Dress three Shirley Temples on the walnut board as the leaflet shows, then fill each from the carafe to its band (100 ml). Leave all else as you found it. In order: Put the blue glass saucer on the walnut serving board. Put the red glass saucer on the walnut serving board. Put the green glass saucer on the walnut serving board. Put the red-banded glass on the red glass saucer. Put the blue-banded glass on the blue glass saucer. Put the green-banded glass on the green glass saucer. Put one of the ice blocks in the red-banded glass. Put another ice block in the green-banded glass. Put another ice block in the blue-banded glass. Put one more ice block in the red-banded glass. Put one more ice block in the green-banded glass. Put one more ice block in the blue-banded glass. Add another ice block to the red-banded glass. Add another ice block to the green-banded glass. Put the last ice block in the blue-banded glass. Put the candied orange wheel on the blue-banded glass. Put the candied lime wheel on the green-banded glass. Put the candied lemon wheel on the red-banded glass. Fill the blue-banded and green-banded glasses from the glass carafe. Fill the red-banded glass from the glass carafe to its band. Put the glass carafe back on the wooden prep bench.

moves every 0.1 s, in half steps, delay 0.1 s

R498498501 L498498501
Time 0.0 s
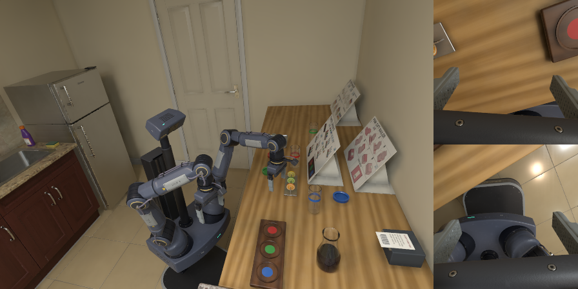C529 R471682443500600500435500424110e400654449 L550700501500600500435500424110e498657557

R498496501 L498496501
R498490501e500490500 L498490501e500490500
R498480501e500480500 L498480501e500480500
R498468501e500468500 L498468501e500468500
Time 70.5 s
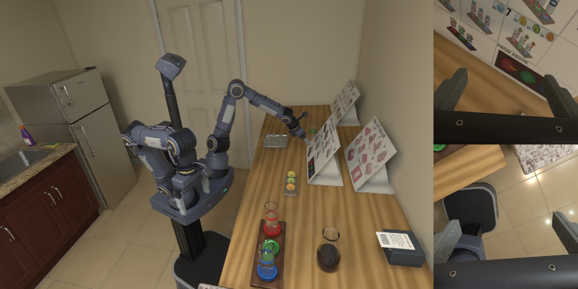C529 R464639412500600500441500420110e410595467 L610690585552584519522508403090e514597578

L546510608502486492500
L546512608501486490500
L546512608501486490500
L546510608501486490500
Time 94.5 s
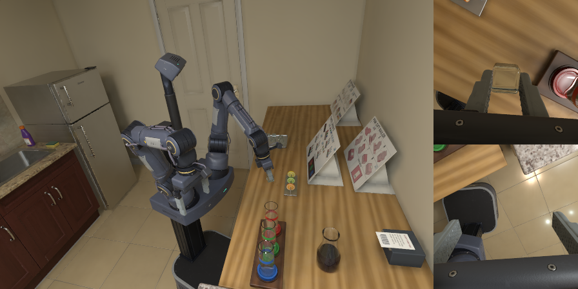C529 R464639412500600500441500420110e410595467 L542693504521598502509501400031e495593559

L482484387498532500500
L481490385498532500500
L482498389500528500500
L485508405500524500500
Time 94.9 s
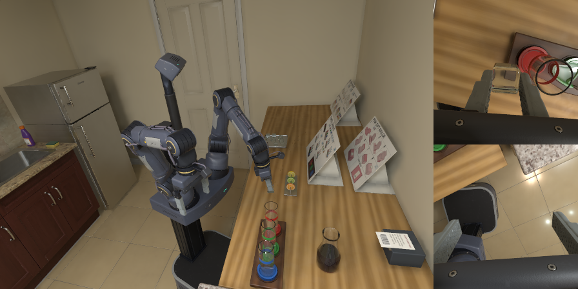C529 R464639412500600500441500420110e409595467 L538690480520598497486500401031e496597545

L488518429498518500500
L494514462498510500500
hold
hold
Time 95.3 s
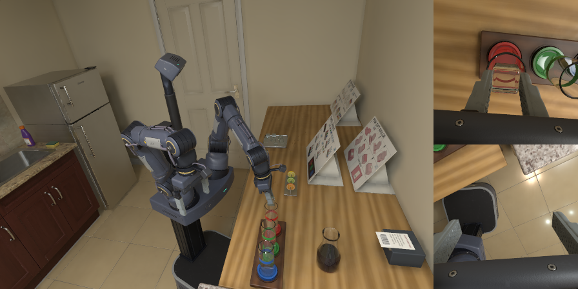C529 R463639412500600500441500420110e409595467 L535693464520598495473500404031e497603534

hold
hold
hold
L500498504
L500498506
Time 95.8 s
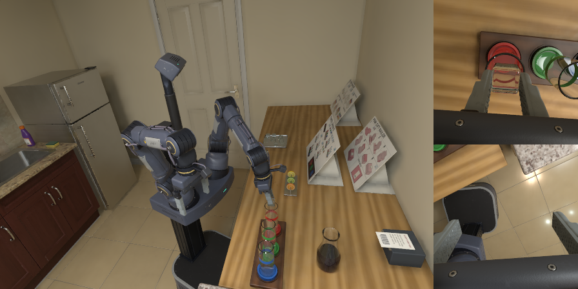C529 R463639412500600500441500420110e409595467 L535693464520598495473500404031e497603534

hold
hold
hold
L500514502
L500528502
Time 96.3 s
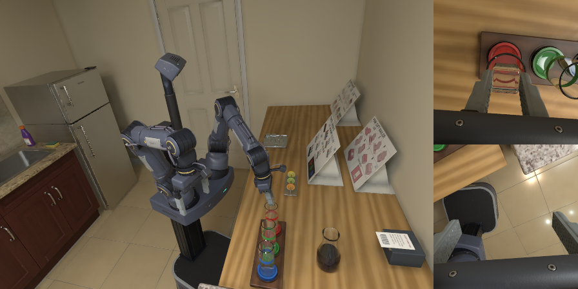C529 R463639412500600500441500420110e409595467 L535693464520598495473500404031e497603534

L500536502
L498530502500500500513
L498520502
hold
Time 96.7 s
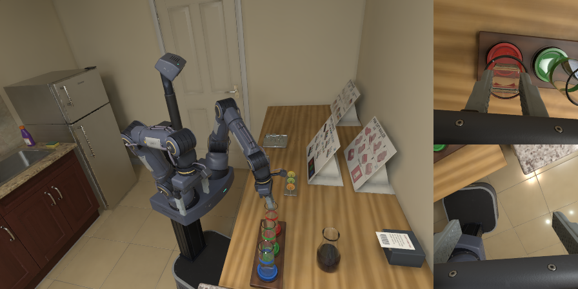C529 R464639412500600500441500420110e409595467 L535699464520598495473500404031e498605532

hold
hold
hold
hold
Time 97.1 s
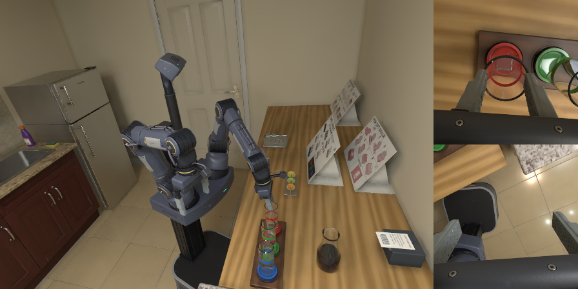C529 R463639412500600500441500420110e409595467 L535700464520598495473501404044e498605531

hold
L503478522498496500496
L506458544498492500500
L514460577500484500500
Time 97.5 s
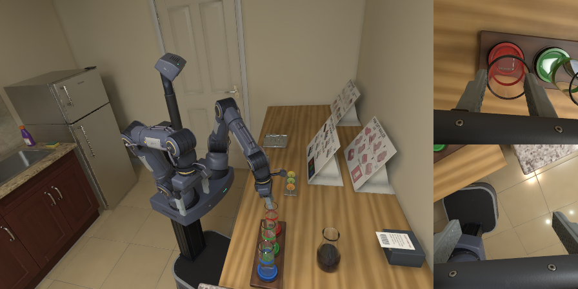C529 R464639412500600500441500420110e409595467 L536698466520598495475500403042e498604532

L522480603500478500500
L527498615500474500500e492470563
L527504615500472500500e493474558
L525508615502470500500e497480558
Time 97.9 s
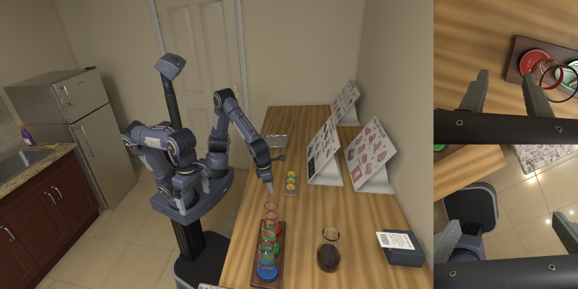C529 R464639412500600500441500420110e409595467 L540694487520598498491499400040e497597546

L525510617502472500500e501482560
L525512617500472500500
L525510615500474500500
L525510615500472500500
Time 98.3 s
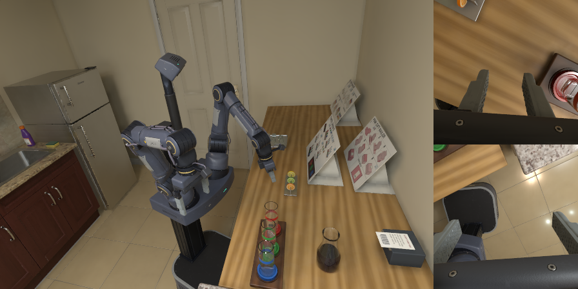C529 R464639412500600500441500420110e410595467 L546696510520598502511499401040e497593559

L525510615502472500500
L527512619502472500500
L527512617502472500500
L525512617500472500500
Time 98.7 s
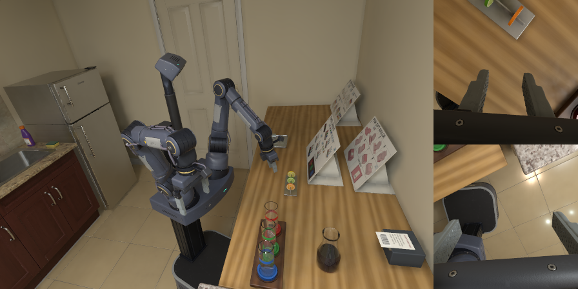C529 R464639412500600500441500420110e410595467 L551699533520598506530500405040e498591572

L525510617500472500500
L525510617500474500500
L525510615502474500500
L524512613502474500500
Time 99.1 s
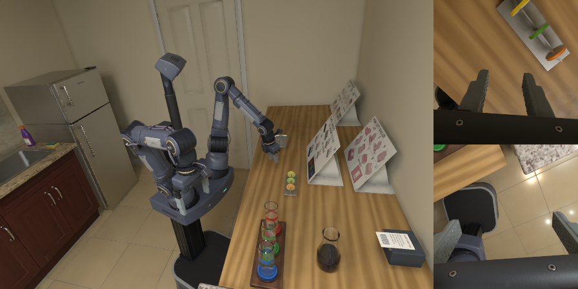C529 R464639412500600500441500420110e410595467 L557701557518598509548500412040e499592584

L524514613502472498500
L524514613502472498500
L525514617500472500500
L525516617500472500500
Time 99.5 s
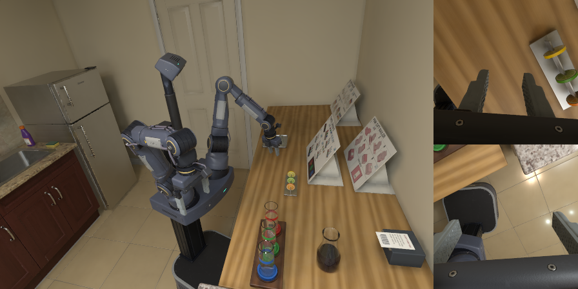C529 R464639412500600500441500420110e410595467 L562704580516598513564500423040e499593591

L525516615502474500500
L523518615502474500500
L522518613502474500500
L525520615500472498500
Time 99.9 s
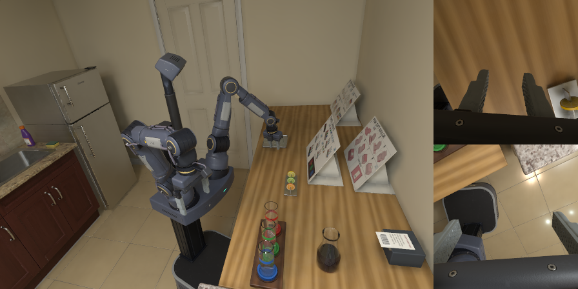C529 R464639412500600500441500420110e410595467 L568708603512598516578500437040e505594588

L525520615500472498500
L523522615500472498500
L520520611502474500500
L522520613502472500500
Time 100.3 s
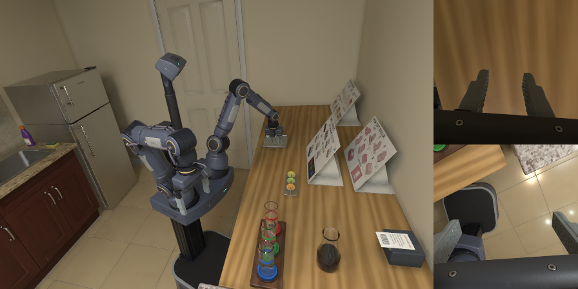C529 R464639412500600500441500420110e410595467 L573713626510598518588500453040e518599587

L522522613500472500500
L523524615500472500500
L520522611500474498500
L519518595502478498500
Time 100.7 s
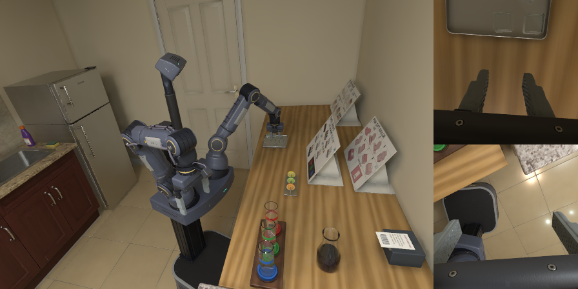C529 R464639412500600500441500420110e410595467 L578718650505598519596501471040e532610592

L514514573502482498500
L508508540
L501500514
L496496502500500500500
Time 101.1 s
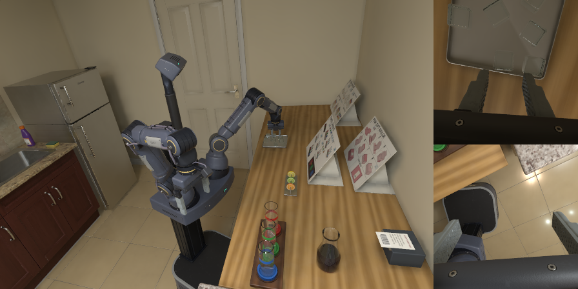C529 R464639412500600500441500420110e410595467 L581721662504598520598500482040e539619599

hold
L498498500
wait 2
L496498498
L496498496
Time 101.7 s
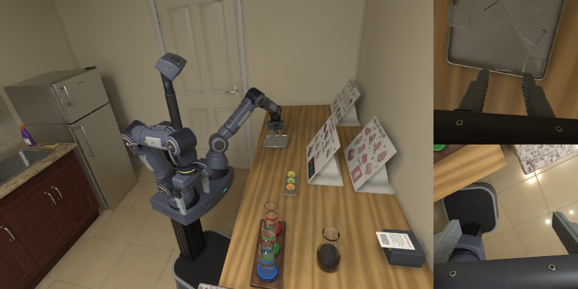C529 R464639412500600500441500420110e410595467 L581721662504598520598500482040e539619599

hold
hold
hold
L498522504500494500500
L499546510500488500500
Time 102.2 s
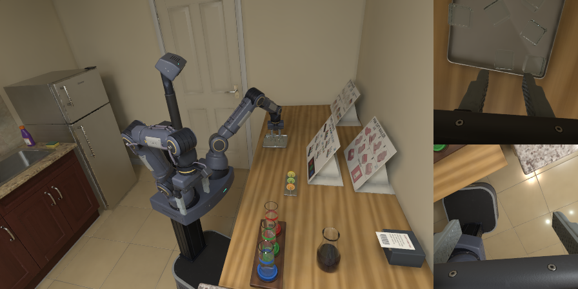C529 R464639412500600500441500420110e410595467 L581720662504598520598500481040e539619599

L499564512500488500500
L499564514500490498500
L499554510
L499538510
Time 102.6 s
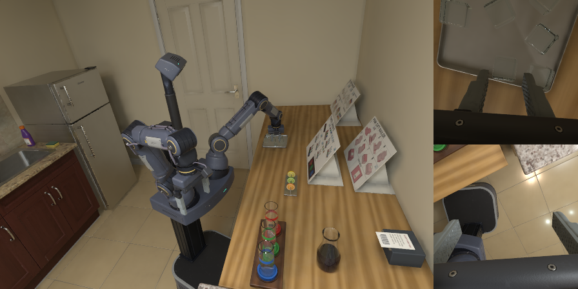C529 R464639412500600500441500420110e410595467 L581732664502598520599500489040e545626601

L498518504
hold
hold
L498498500500500500486
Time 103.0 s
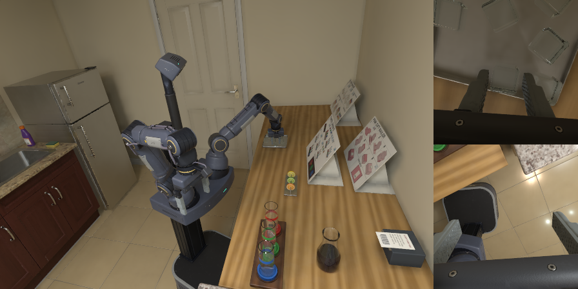C529 R464639412500600500441500420110e410595467 L581737665502598520599500490040e546630603

hold
hold
hold
hold
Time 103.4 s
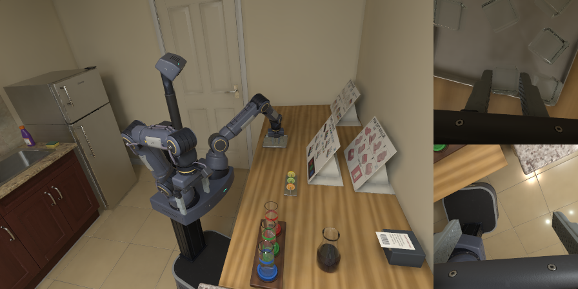C529 R464639412500600500441500420110e410595467 L581737665502598520599500490031e547630603

hold
L498468498
L496440494
L490432469500506500500
L482446435500514500500
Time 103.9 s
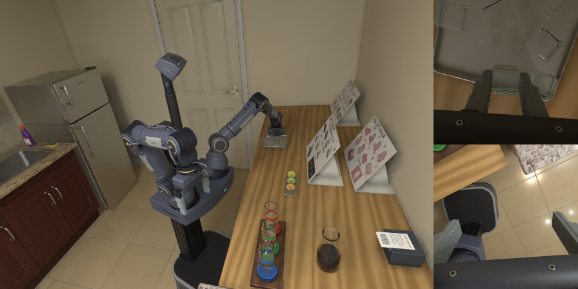C529 R464639412500600500441500420110e410595467 L581732665502598520599500490031e545626602

L479460407500520500500
L474468393500524500500
L472472387500524502500
L471472385500526502500
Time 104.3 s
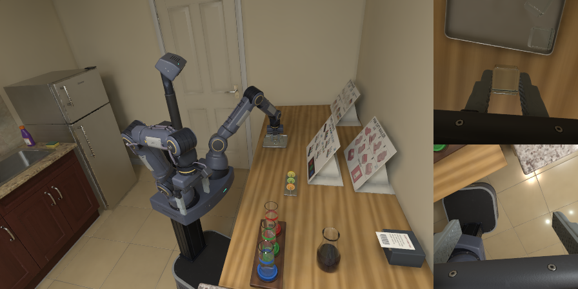C529 R464639412500600500441500420110e410595467 L577723648505598520597499477031e536613593

L474474387500524500500
L474474389498524500500
L474474387498526500500
L472474387500528502500
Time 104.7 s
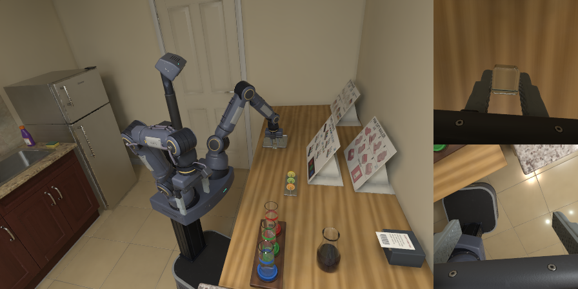C529 R464639412500600500441500420110e410595467 L572717625509598519592500460031e523602584

L474476387500526500500e440470469
L474476387500522500500
L473474385498522500500
L473476385498522502500
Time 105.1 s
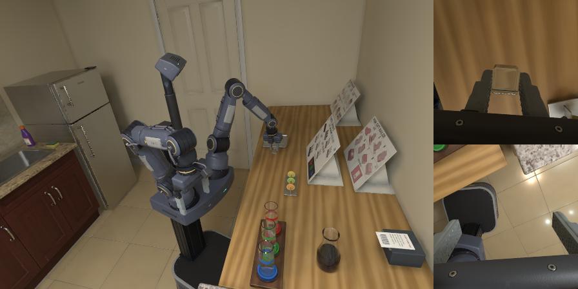C529 R464639412500600500441500420110e410595467 L566713601512598518583500444031e510595578

L473476383500526500500
L473476385500526500500
L472476387500526500500
L471476385498526500500
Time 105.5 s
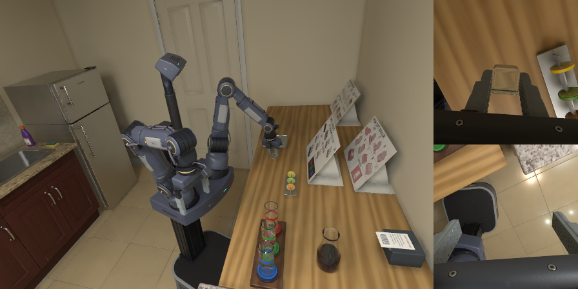C529 R464639412500600500441500420110e410595467 L561708578515598516572500431031e500592574

L473476383498528500500
L473478385498526502500
L473478385500526500500
L474476387500524500500
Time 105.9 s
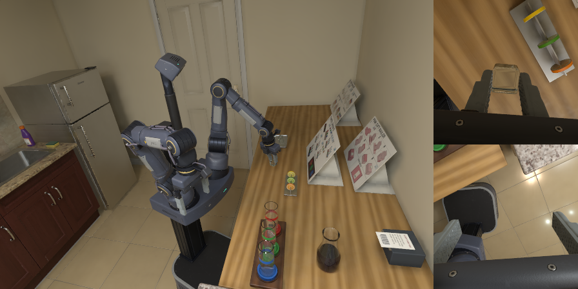C529 R464639412500600500441500420110e410595467 L555703554517598512558500418031e493591569

L472476387498526500500
L471476385498526502500
L474476387498526500500
L473476385498524500500
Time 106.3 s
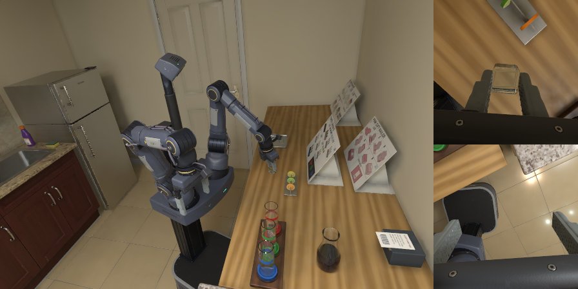C529 R464639412500600500441500420110e410595467 L550698531519598509542500409031e489591561

L471476385498526500500
L474478387500526500500
L474478387500526500500
L474478387498526500500
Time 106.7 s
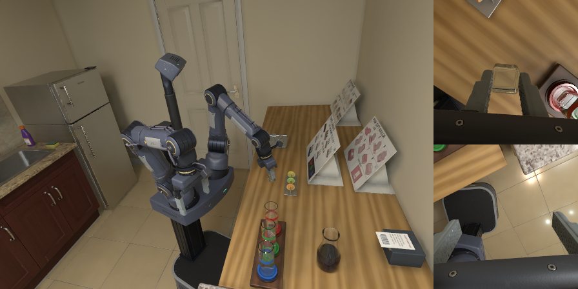C529 R464639412500600500441500420110e410595467 L544694507520598506525500403031e486594551

L474476387498526500500
L471478385498528500500
L474482387500526500500
L473486385498524500500
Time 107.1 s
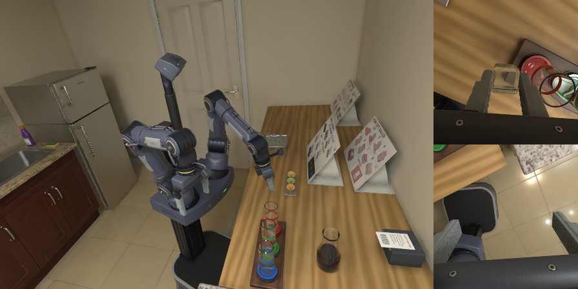C529 R463639412500600500441500420110e409595467 L538689483521598502507500400031e486598540

L474492387498522500500
L472498387498524500500
L472508387500526500500
L474516389498526500500
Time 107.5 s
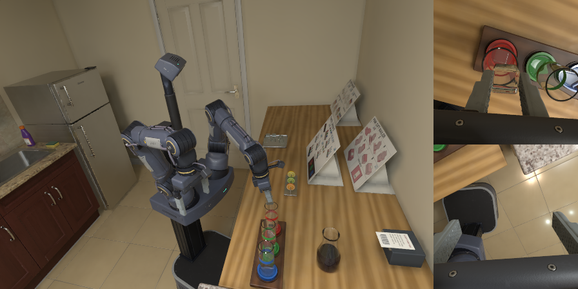C529 R463639412500600500441500420110e409595467 L533688459521598498490500401031e486606527

L477522405498522500500
L482522429498516500500
L490514463498510500500
hold
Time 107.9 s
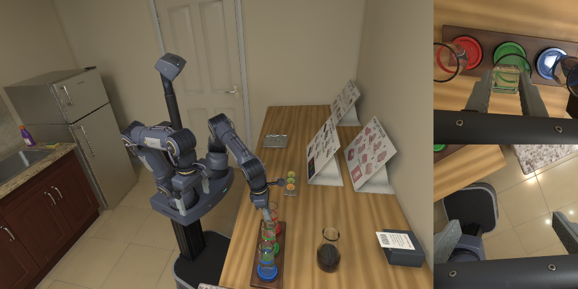C529 R463639412500600500441500420110e409595467 L528692439520598495475501403031e488618514

hold
hold
hold
hold
L500498504
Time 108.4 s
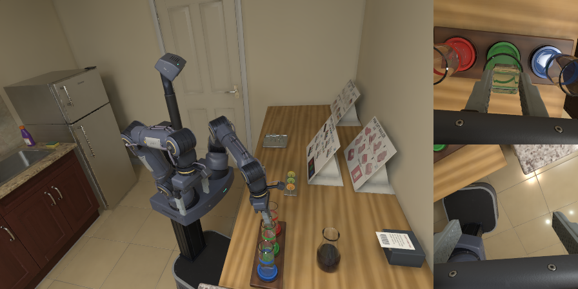C529 R463639412500600500441500420110e409595467 L527693437520598494473500404031e488619513

L500498506
hold
L500498504
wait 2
L500512504
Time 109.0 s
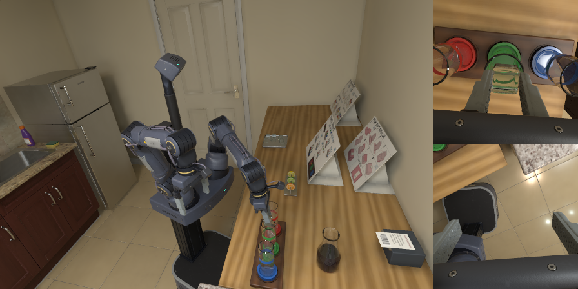C529 R463639412500600500441500420110e409595467 L527693438520598494473500404031e488619513

L500526506
L500534506
L500530504500500500513
L500518504
